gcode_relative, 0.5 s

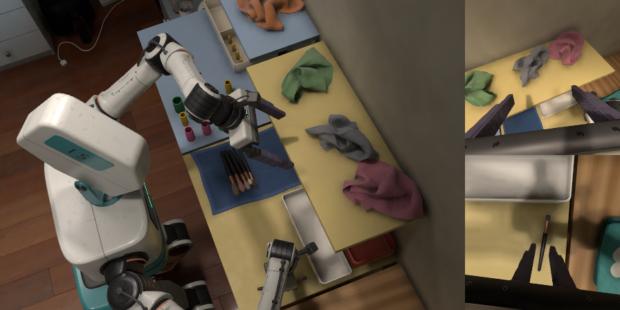R 410 -264 49, 0 1 -100, -13 -99 -1, 29. L 503 -53 463, 62 -17 -77, -26 -96 0, 128. Base. Camera 267 -600 1515, 9 46 -88, 93 -35 -9

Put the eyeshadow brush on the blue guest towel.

T1 G91 G1 X-0.1 Y-0.1 Z-32.7
